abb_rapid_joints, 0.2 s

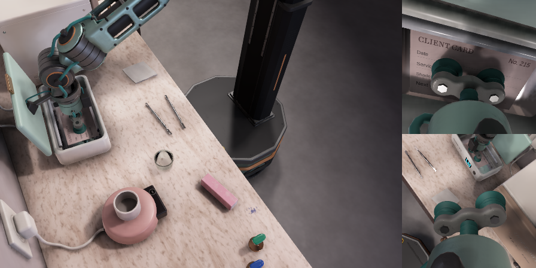R joints 141 16 74 129 48 11 136, 448 39 1197, 59 45 -67, 81 -41 43, 40. L joints 98 -4 -6 41 -12 -56 7, 723 216 890, 0 0 -100, -11 -99 0, 40. Torso joints 715. Camera 753 815 1603, -33 -47 -82, -86 51 5
T_ROB_R: MoveAbsJ [140.8,16.2,73.8,128.9,48.3,10.6,135.7], vmax, fine, tool0;
T_ROB_R: g_MoveTo 40.0;
T_ROB_L: MoveAbsJ [98.5,-3.7,-6.5,41.5,-12.4,-56.1,6.8], vmax, fine, tool0;
T_ROB_L: g_MoveTo 40.0;
Set_torso [715.0];

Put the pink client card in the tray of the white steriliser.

T_ROB_L: MoveAbsJ [98.9,-3.7,-6.5,41.8,-12.4,-56.2,6.8], vmax, fine, tool0;
